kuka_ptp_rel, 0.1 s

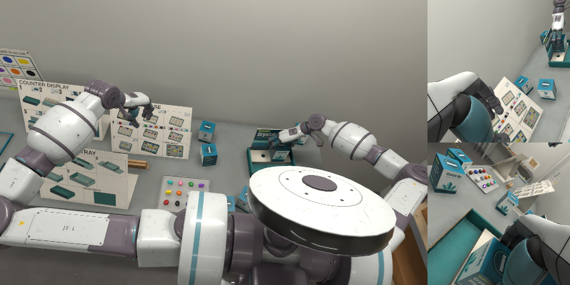R joints 80 52 -89 92 111 -52 -75, 662 -200 131, 17 2 -99, -13 99 0, 71, tips 22 13 153, 30 104 155, 6 104 154. L joints 81 97 -65 119 100 -58 -9, 500 479 416, 1 0 -100, -87 50 0, 37, tips 22 -29 153, 30 -87 155, 6 -87 155. Torso joints 559. Base. Camera -183 210 1269, 58 -3 -81, 8 -99 9

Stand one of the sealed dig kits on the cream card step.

R: GRIP(56.3)
L: PTP_REL {A1 0.02, A2 0.07, A3 0.01, A4 0.08, A5 0.01, A6 0.01, A7 0.01}
